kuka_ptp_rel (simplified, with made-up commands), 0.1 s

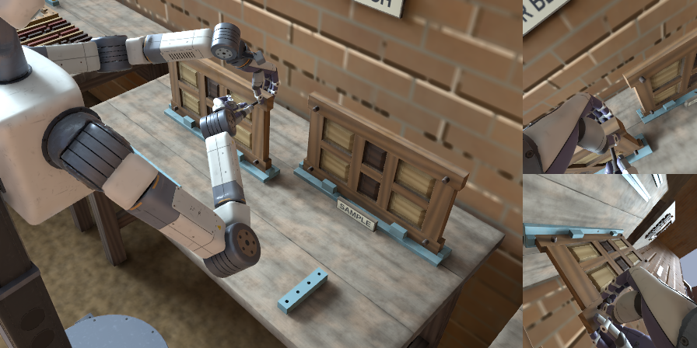R joints 28 32 -42 115 21 -45 -84, 607 -75 265, 99 -1 -11, -4 90 -44, 5, tips 16 36 124, 24 55 126, 6 57 126, -10 42 56, -22 42 51. L joints 73 2 -68 69 39 -77 60, 667 -97 284, -1 -14 -99, -100 7 0, 21, tips 15 -28 125, 21 -64 126, 4 -64 126, -13 -64 121, -27 -63 109. Torso joints 740. Base. Camera -273 -920 1098, 56 50 -66, 67 -74 1

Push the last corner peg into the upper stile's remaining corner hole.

R: PTP_REL {A1 0.23, A2 -0.01, A3 -0.07, A4 -0.40, A5 0.23, A6 0.23, A7 -0.12}
R: GRIP(0.0)
L: GRIP(6.3)
